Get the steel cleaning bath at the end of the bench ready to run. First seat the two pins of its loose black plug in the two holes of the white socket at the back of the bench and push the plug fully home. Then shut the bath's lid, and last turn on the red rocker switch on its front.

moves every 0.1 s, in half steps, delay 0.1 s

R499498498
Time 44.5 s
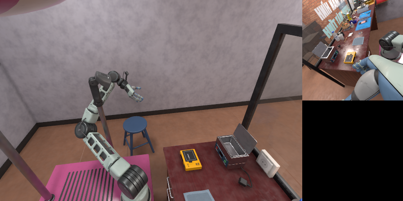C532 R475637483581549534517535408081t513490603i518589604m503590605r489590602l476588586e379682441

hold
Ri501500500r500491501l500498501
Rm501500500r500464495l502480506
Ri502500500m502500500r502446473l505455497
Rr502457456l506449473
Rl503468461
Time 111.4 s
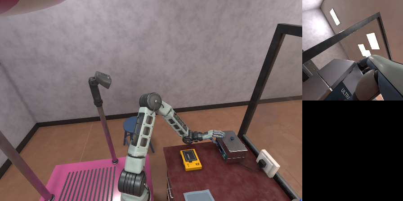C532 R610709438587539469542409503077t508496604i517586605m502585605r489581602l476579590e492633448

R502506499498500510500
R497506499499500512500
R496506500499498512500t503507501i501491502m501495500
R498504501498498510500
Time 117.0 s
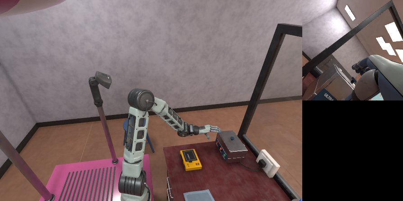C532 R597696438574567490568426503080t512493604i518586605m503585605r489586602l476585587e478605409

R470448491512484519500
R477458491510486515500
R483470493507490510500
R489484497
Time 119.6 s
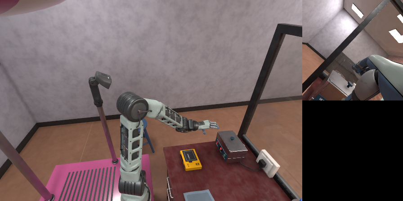C532 R590686437564576505576435506080t512493604i518586605m503585605r489586602l476585587e474598387

done
